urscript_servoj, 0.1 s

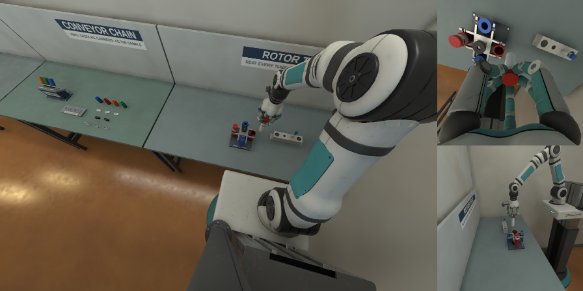R joints -8 17 119 -1 44 133, 508 64 1077, 0 -1 -100, -56 -83 0, 26, tips 0 -20 146, 20 -6 145, 13 17 146, -13 17 146, -20 -6 146. Torso joints 799. Base. Camera 1 202 1723, 41 10 -90, 24 -97 0
servoj([-0.1439, 0.2988, 2.0724, -0.0102, 0.7675, 2.3168])
rq_move(213)
set_thumb([0.000, -0.020, 0.146])
set_index([0.020, -0.006, 0.145])
set_middle([0.013, 0.017, 0.146])
set_ring([-0.013, 0.017, 0.146])
set_little([-0.020, -0.006, 0.146])
set_torso([0.799])
set_base([0.000, 0.000, 0.0000])

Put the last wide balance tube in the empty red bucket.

servoj([-0.2123, 0.3208, 2.0791, -0.0002, 0.7393, 2.3780])
rq_move(237)
set_thumb([0.000, -0.011, 0.141])
set_index([0.008, -0.002, 0.139])
set_middle([0.004, 0.006, 0.139])
set_ring([-0.004, 0.006, 0.138])
set_little([-0.007, -0.002, 0.139])
set_base([0.000, 0.000, 0.0003])
